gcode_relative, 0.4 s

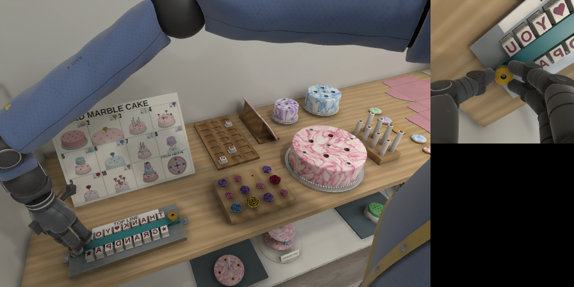R 800 188 908, 0 0 -100, -97 -24 0, 17, tips 0 -22 176, 15 17 178, -15 19 178. Camera 244 271 1563, 46 -62 -64, -82 -57 -3

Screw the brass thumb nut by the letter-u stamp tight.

G91 G1 X-0.2 Y0.1 Z1.0 A0.2 B-0.1 C-44.8 S1.9
